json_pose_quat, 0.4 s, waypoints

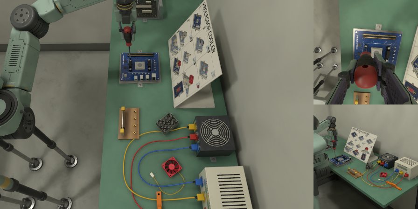R 600 424 999, 0 -1 -100, 100 6 0, 31. Camera 668 -338 1745, 5 48 -87, 100 -4 3
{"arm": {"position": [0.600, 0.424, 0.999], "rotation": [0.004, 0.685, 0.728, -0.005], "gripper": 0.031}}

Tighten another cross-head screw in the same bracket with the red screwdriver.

{"arm": {"rotation": [0.006, 0.306, 0.952, -0.003], "gripper": 0.022}}
